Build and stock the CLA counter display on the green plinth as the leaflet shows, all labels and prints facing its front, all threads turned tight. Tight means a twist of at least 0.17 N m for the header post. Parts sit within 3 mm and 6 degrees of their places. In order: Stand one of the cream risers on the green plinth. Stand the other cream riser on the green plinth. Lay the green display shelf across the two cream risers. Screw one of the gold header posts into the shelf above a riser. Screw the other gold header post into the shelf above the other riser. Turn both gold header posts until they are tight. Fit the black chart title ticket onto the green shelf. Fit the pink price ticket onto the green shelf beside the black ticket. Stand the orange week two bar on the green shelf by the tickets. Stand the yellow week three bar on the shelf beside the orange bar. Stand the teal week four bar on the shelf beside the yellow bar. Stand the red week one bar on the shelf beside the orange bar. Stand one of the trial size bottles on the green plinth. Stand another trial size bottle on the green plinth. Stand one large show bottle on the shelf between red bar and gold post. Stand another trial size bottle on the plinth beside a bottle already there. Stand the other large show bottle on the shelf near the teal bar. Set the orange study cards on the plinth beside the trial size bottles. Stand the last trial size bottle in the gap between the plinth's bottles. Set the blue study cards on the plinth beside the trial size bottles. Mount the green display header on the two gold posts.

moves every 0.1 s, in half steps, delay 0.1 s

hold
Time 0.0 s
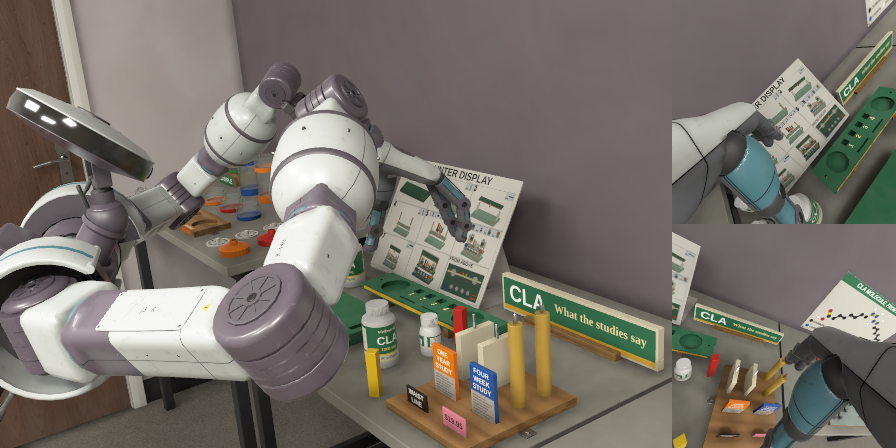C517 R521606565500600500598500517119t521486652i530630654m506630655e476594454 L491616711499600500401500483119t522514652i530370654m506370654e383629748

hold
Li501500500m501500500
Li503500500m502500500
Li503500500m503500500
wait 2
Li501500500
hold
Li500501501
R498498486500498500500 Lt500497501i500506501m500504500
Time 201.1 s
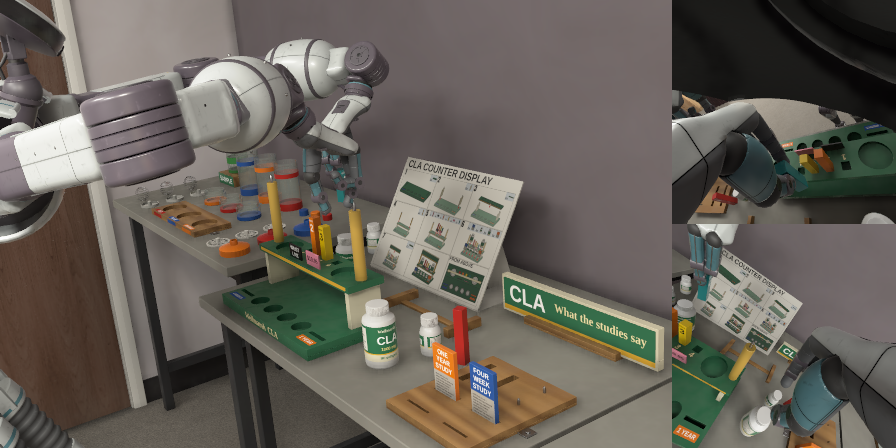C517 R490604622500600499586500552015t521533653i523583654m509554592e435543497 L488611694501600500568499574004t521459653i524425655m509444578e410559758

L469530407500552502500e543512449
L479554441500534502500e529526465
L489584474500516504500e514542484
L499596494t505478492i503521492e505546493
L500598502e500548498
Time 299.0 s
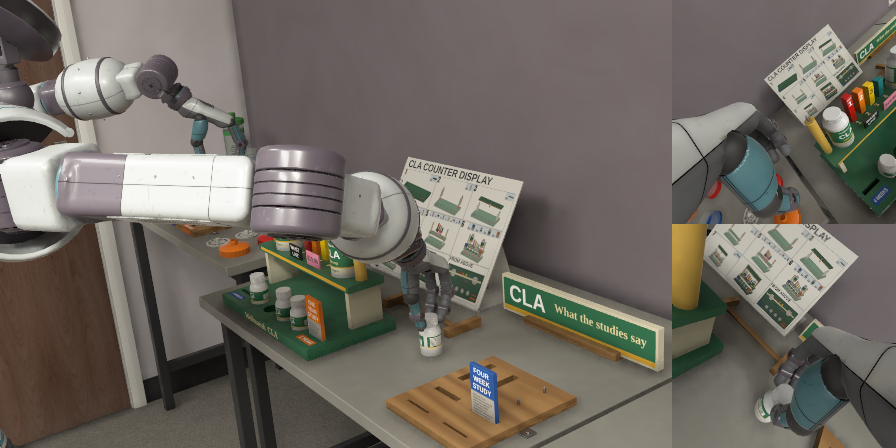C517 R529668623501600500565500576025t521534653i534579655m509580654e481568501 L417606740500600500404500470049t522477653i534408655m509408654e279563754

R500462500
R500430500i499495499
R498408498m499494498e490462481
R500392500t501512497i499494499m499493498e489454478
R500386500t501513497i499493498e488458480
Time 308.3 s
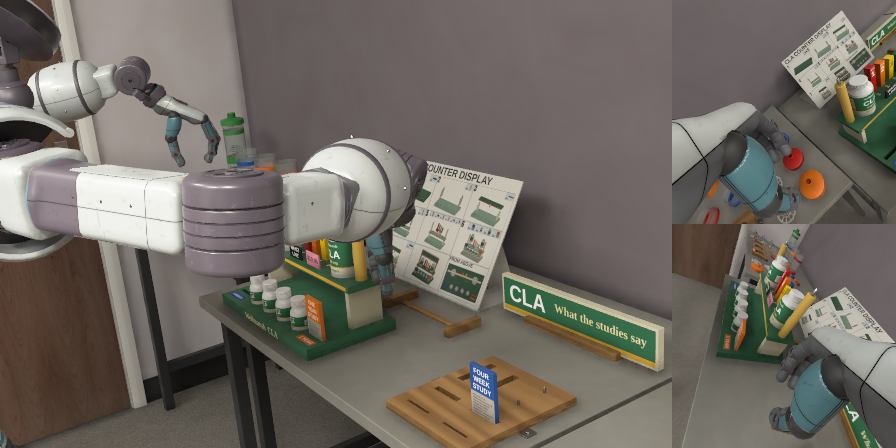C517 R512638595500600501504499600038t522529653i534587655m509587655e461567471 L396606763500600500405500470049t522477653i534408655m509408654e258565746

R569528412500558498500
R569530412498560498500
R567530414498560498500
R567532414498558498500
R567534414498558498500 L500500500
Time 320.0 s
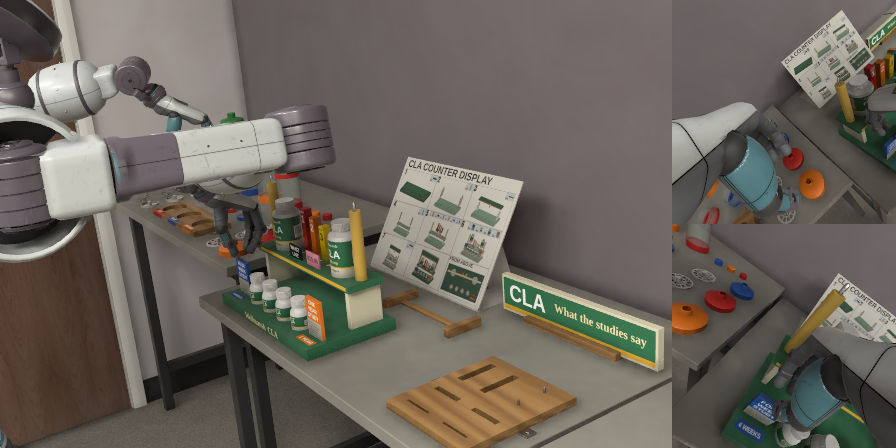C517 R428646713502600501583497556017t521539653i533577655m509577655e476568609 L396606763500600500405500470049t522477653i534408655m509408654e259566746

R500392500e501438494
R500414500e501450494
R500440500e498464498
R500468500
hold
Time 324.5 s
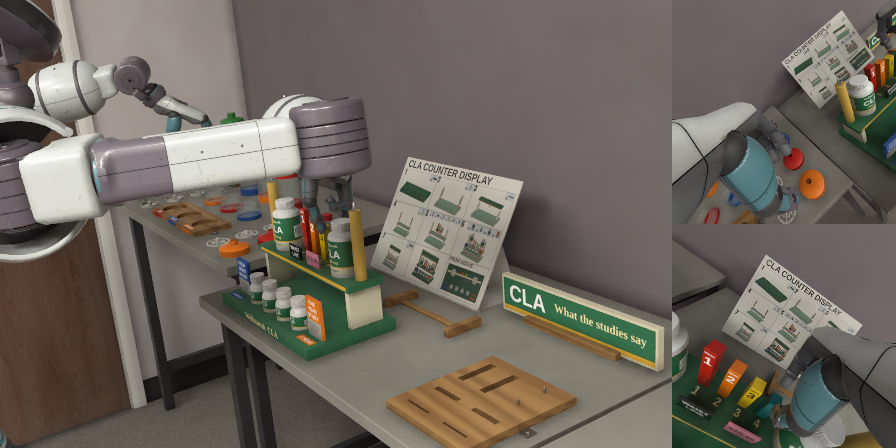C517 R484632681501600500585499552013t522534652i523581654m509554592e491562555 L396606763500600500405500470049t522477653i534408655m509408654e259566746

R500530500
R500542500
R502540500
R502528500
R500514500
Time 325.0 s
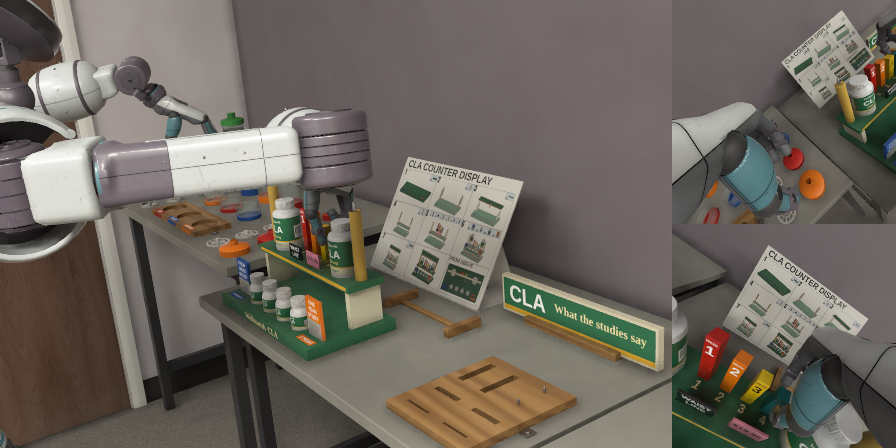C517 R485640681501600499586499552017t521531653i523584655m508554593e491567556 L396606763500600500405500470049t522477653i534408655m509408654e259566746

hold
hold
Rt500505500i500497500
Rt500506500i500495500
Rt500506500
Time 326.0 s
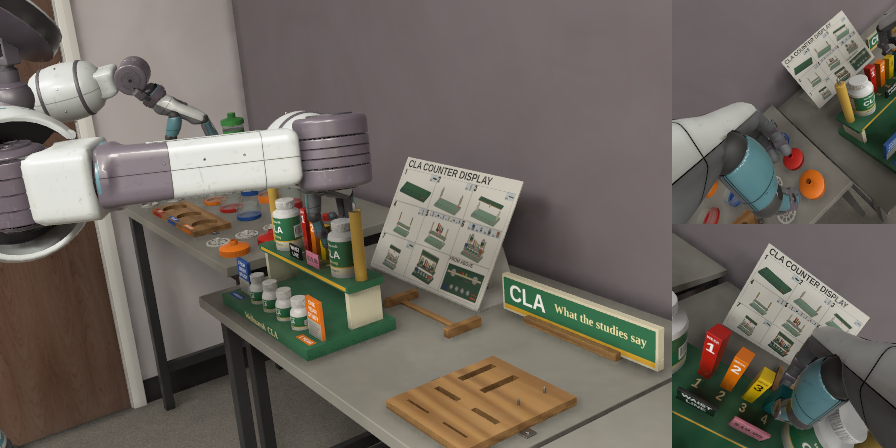C517 R484640681501600500586499552005t522540654i524577655m508554593e491567556 L396606763500600500405500470049t522477653i534408655m509408654e259566746

Rt502520493i503480493m500499496
Rt502523492i503478492m500500496
R500490500m500500496e500488500
R500476500i504478492m500500496e500478498
R500462500m500500496
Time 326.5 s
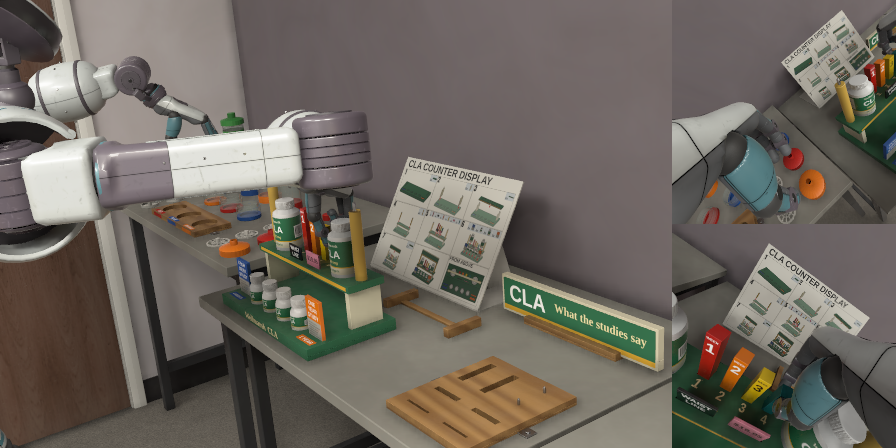C517 R485638681501600500586499552003t521542653i524576655m508554587e491565556 L397606763500600500405500470049t522477653i534408655m509408654e259566746

R498462500m500500496
R500472500
Rt503522493m500500496
hold
R500500500
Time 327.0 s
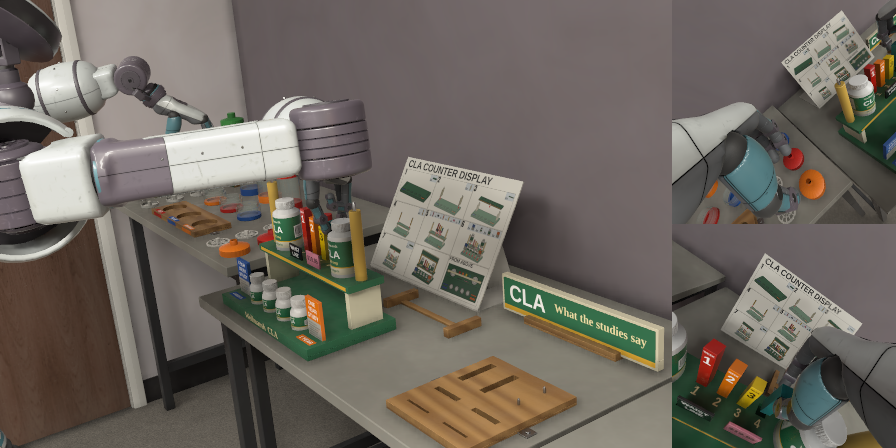C517 R484633681501600500586499552003t521542653i524576655m509554581e491563556 L396606763500600500405500470049t522477653i534408655m509408654e259566746

Rt504522493m500501498
R498486500
R500462500
R502430496e497460492
R505404493e496446487
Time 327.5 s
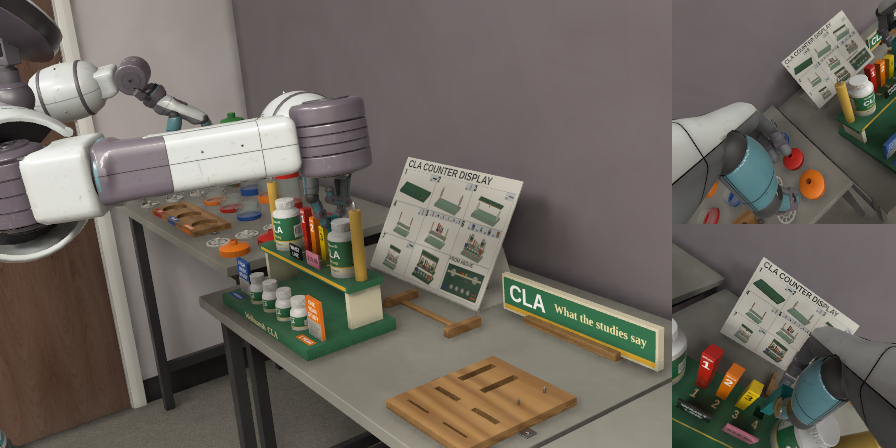C517 R485626681501600500586499552003t521542653i524576655m509555579e491559555 L396606763500600500405500470049t522477653i534408655m509408654e259566746

R508390485e495440477
R511390475e494446469
R521390464e494452453
R530398451e491454442
R540416434500500500500
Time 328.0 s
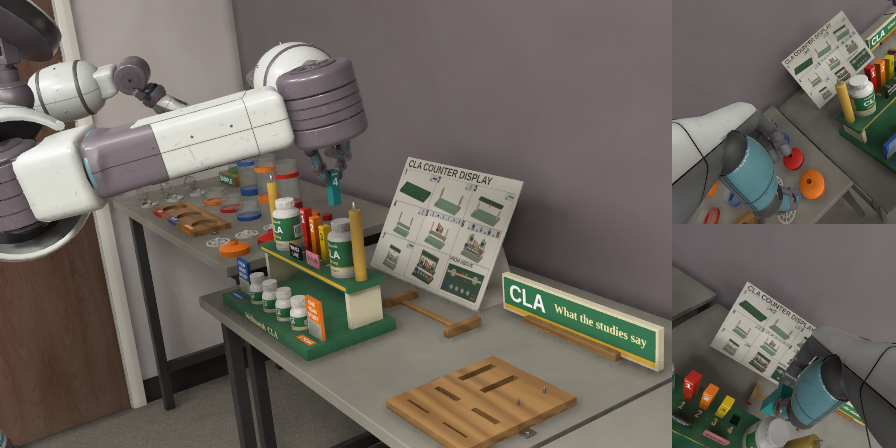C517 R488598673501600500586499552003t521542653i524576655m509555579e489546545 L396607763500600500405500470049t522477653i534408655m509408654e259566746

R550428422
R556456410e488498406
R560480405500500500500e484508399
R560510405e481518395
R558536408500502498500
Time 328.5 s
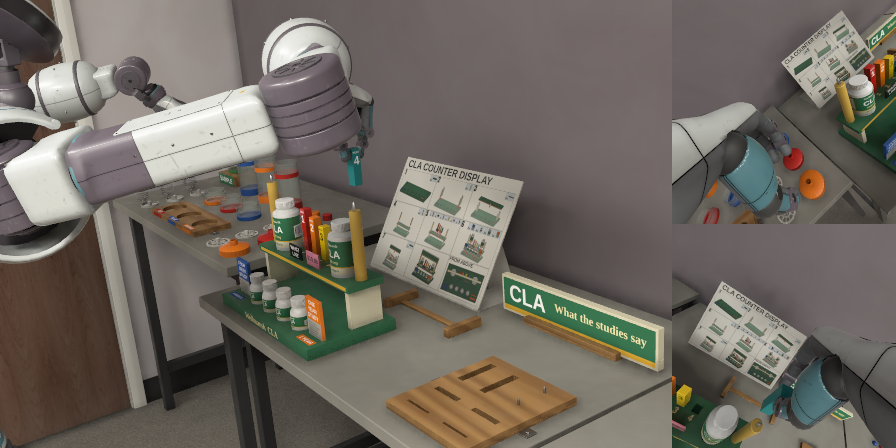C517 R502589651501600501586498552003t521542653i524576655m509555579e486546520 L396606763500600500404500470049t522477653i534408655m509408654e259566746

R553558418
R545586427t505522492m500501499
R538594440e482544433
R530602453502500500500e484542450
R521610464e488546464
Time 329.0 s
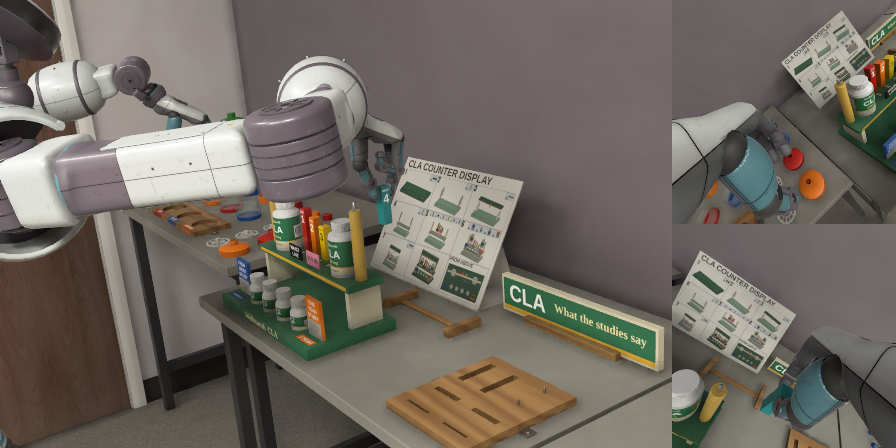C517 R513609633502600501586498551004t522542653i524576655m509556578e481556502 L396606763500600500404500470049t522477653i534408655m509408654e259566746

R515612476e493546477
R510616485500500498500e497544490
R505618495e502544502
R502618500e503544506
R500620500e504546513
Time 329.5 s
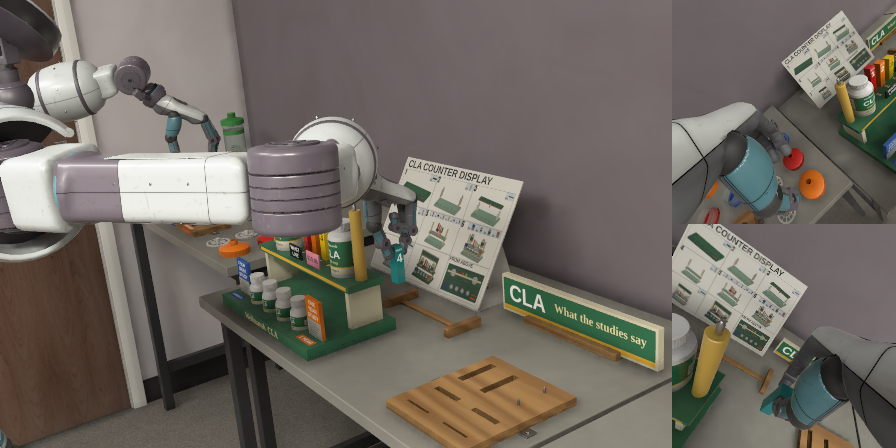C517 R516639629503600501586497551004t522542653i524576655m509556578e480568500 L396606763500600500405500470049t522477653i534408655m509408654e259566746

R500618500e504546513
R498614500e504544515
R500598500
R500578500
R500550500
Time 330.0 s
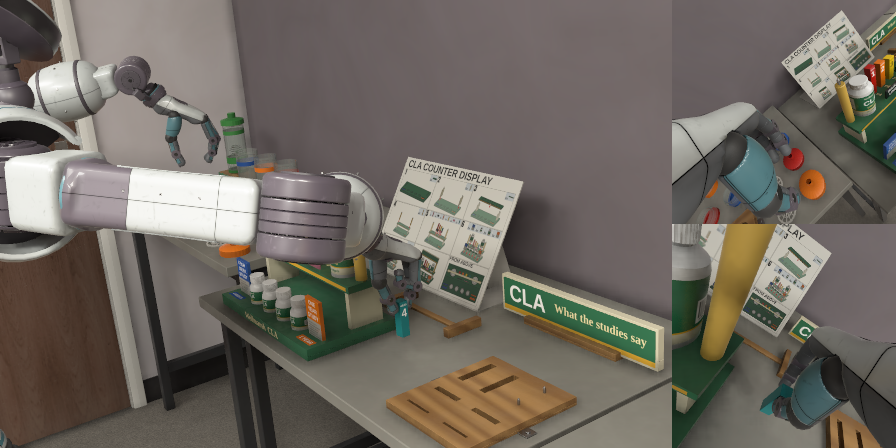C517 R516666629503600501586497551004t522542653i524576655m509556578e481579504 L396606763500600500405500470049t522477653i534408655m509408654e259566746

R498522500
hold
hold
hold
R502502500500498500500
R502506500
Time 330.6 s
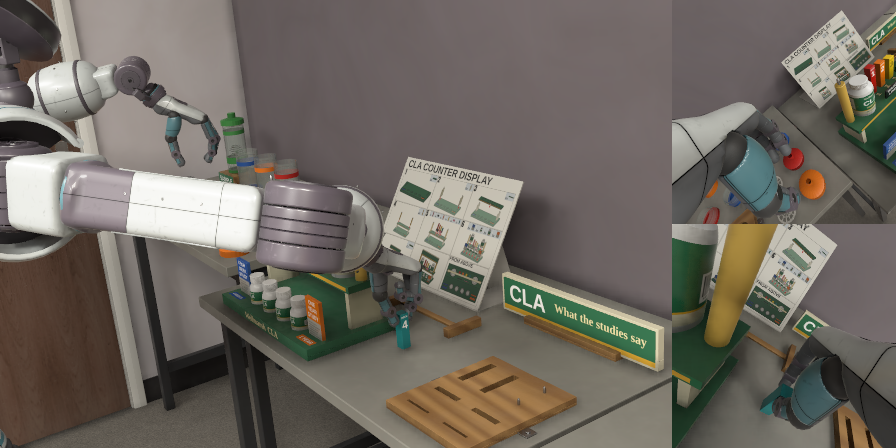C517 R516668629503600501586497551004t522542653i524576655m509556578e481580504 L396606763500600500405500470049t522477653i534408655m509408654e259566746

R502510498
R500510500
R500506500
hold
hold
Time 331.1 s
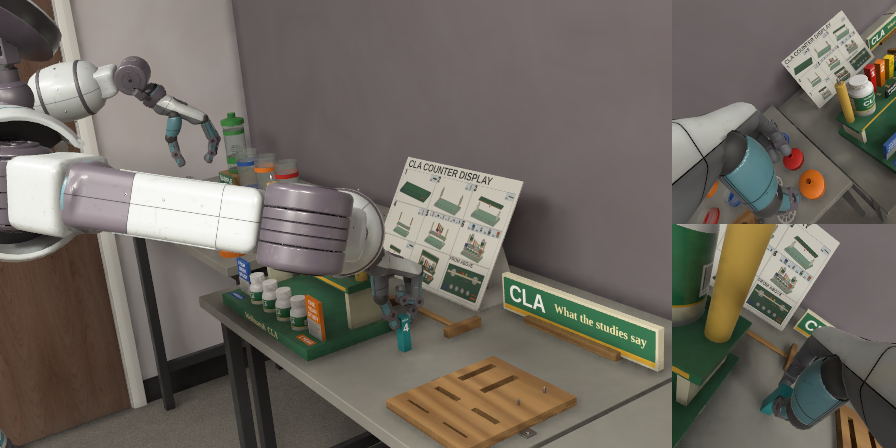C517 R516670629503600501585497552004t522542653i524576655m509556578e481581504 L396606763500600500405500470049t522477653i534408655m509408654e259566746

R500502500
Rt503516495i502483495
R500504500t501505499i500494499
Rt500499500i501500500
Ri501500500
R500502500t500499500i500500499
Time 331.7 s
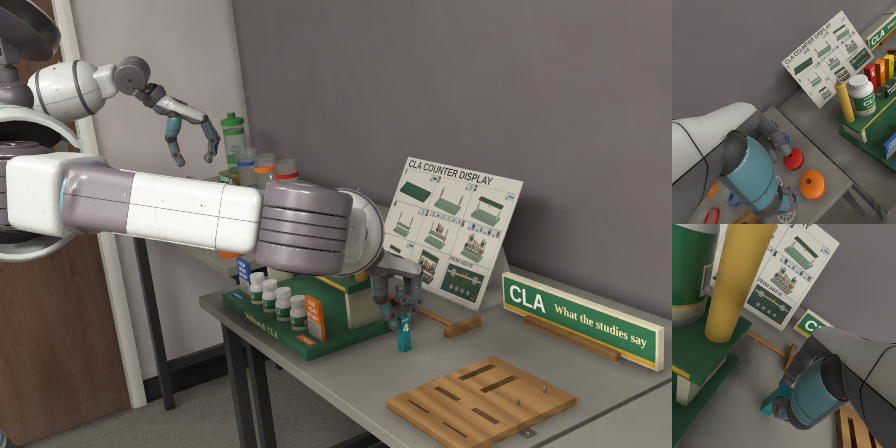C517 R516670629503600501585497552006t522540653i525578655m509556578e481581504 L396606763500600500405500470049t522477653i534408655m509408654e259566746

Ri499501500
R500496500t500498500i499503500
R500496500t500492500i499507500m500499504
R500492500t500491500i499507500m500498508
R500474500t500494500i499504500m500498509
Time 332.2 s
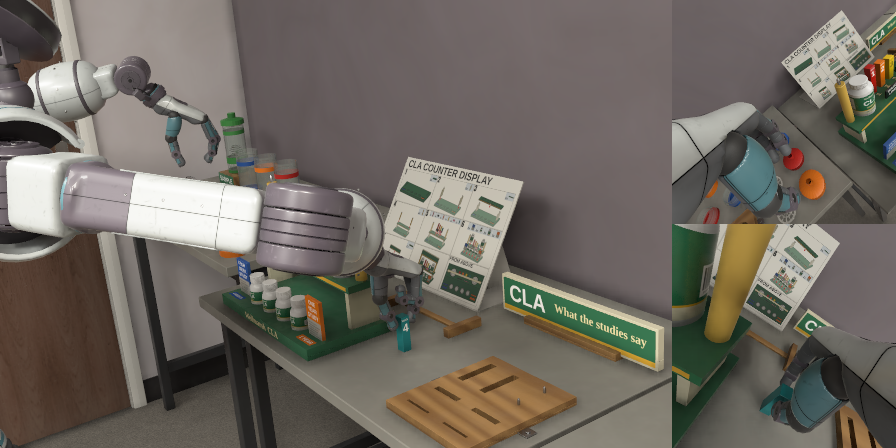C517 R516670629503600501585497552016t522533653i523584655m509555582e481581504 L396606763500600500405500470049t522477653i534408655m509408654e259566746

R500456500500496500500m500499509e499474492
R500452500500484500500i500499500m500500503
R500464500498468500500m500500503
R500480500498452502500m500500503
R502490498498440502500
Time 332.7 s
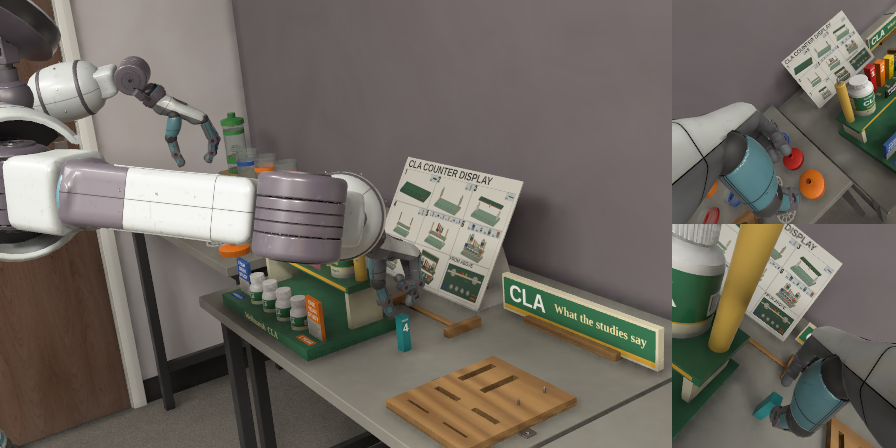C517 R516661629503600501573497568018t521531653i523585655m509553591e480575500 L396606763500600500405500470049t522477653i534408655m509408654e258566746

R502494498500436502500m500501502e496464485
R502496500502440502500
R502494502502446502500e503464504
R500498502500448502500
R502498500500448502500
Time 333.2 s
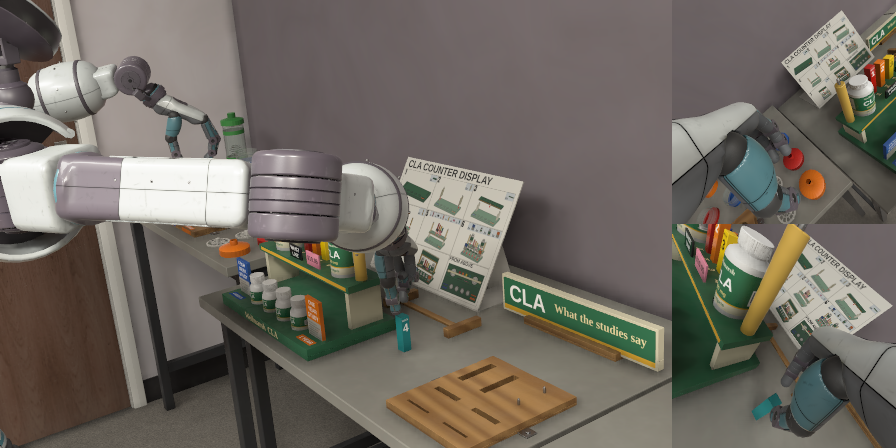C517 R516659629502600501530498595018t521531653i523585655m509554593e480567500 L396606763500600500405500470049t522477653i534408655m509408654e259566746

R502500500500448502500e505520511
R504498500500448502500e504544513
R502502500498448502500e502560512
R502500502498438500500e505572525
R500504502498426500500e511570544
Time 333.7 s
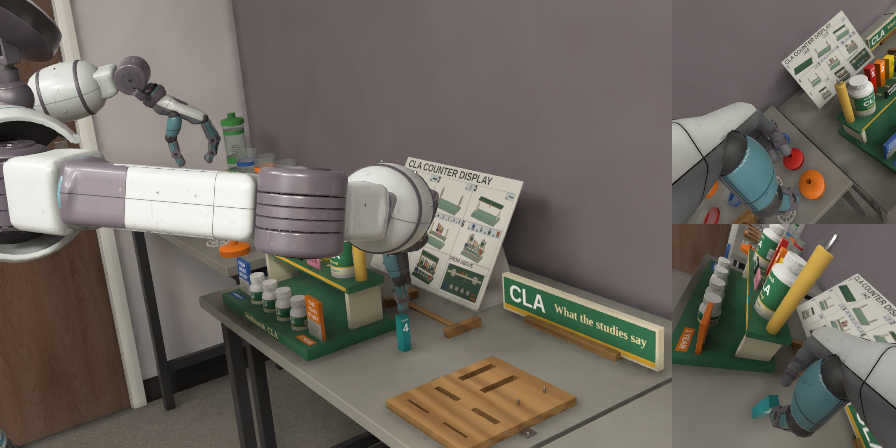C517 R516659629502600501482500598018t521531653i523585655m509554593e481578503 L396606763500600500404500470049t522477653i534408655m509408654e259566746

R500508502500426502500
R500514502498438502500
R500512502498458502500
hold
hold
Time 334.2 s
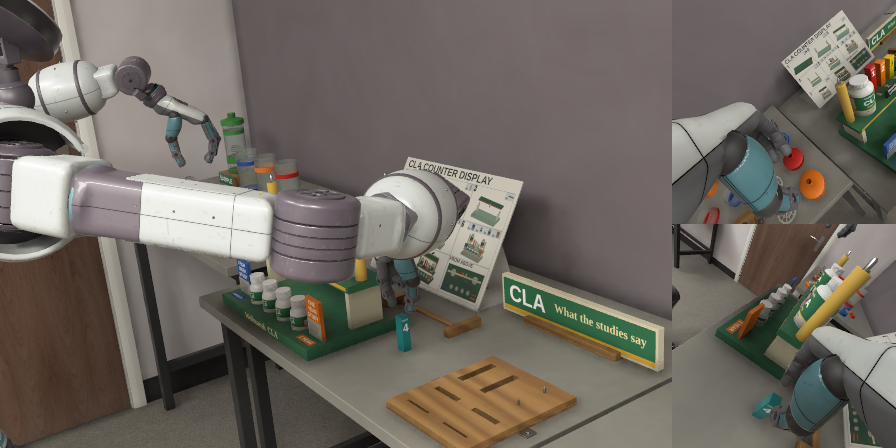C517 R516661630501600501441499581018t521531653i523585655m509554593e484586513 L397606763500600500405500470049t522477653i534408655m509408654e259566746

R500500498498500500500
hold
R500514500
R500534502500502500500
R500544502500504500500
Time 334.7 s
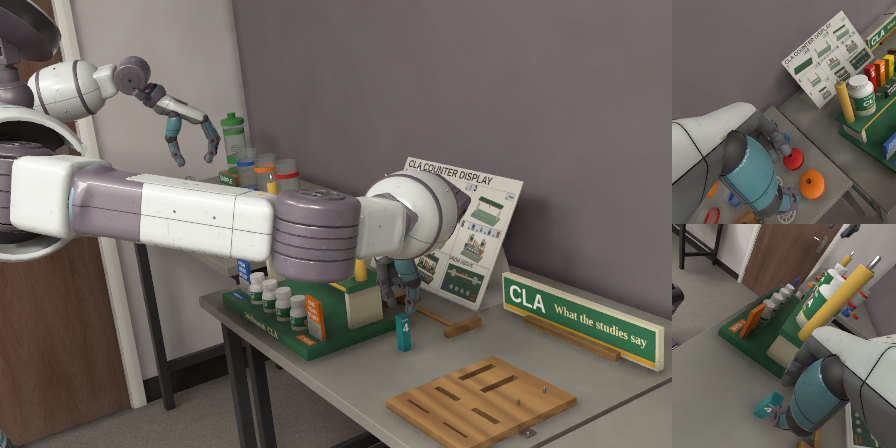C517 R516664630501600501441500581018t521531653i523585655m509554593e484587514 L396606763500600500405500470049t522477653i534408655m509408654e259566746

R500540500500504500500e500510504
R500526500500504500500
R500512500
hold
hold
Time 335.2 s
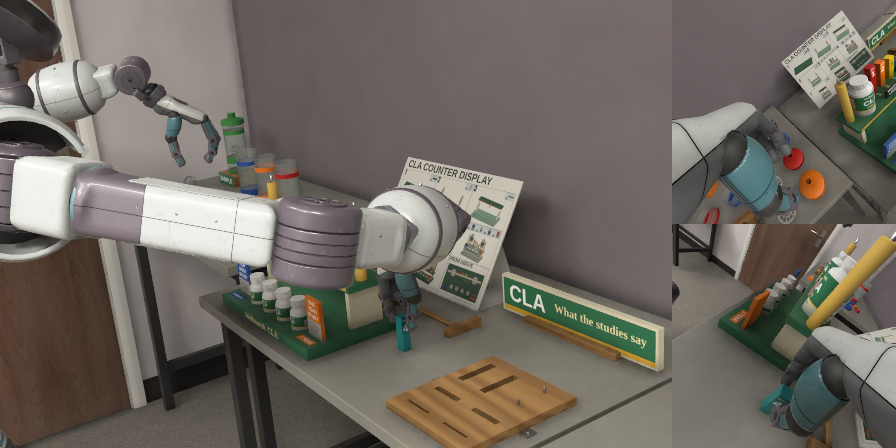C517 R516670630501600500443500582018t521531653i523585655m509554593e484589515 L396606763500600500405500470049t522477653i534408655m509408654e259566746

Ri500499500
Rt500504500i500495500
Rt500505500i500494500
Rt500505500i501494500
Rt500504500i501494500
Rt500504500i501494500
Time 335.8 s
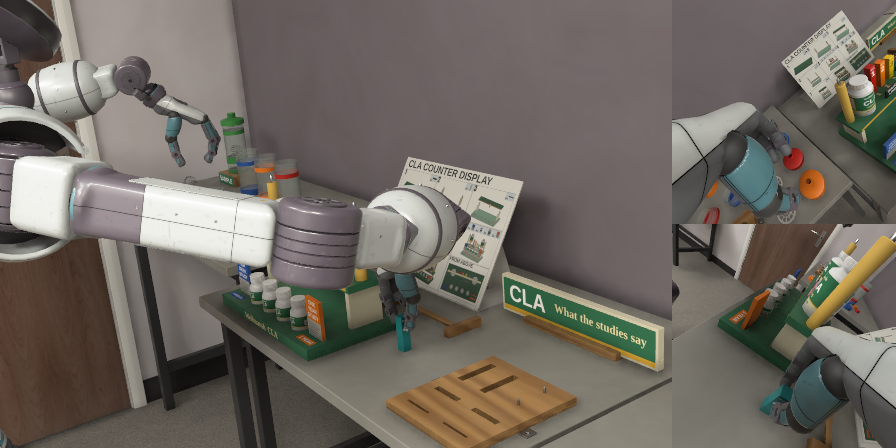C517 R516670630501600500443500582009t522537653i524577655m509554593e484589515 L396606763500600500405500470049t522477653i534408655m509408654e259566746

Rt500504500i501494500
Rt500501499i500498499
Rt501510497i502490496m500500498
Rt502519494i503482493m500499496
Rt502523493i503478492
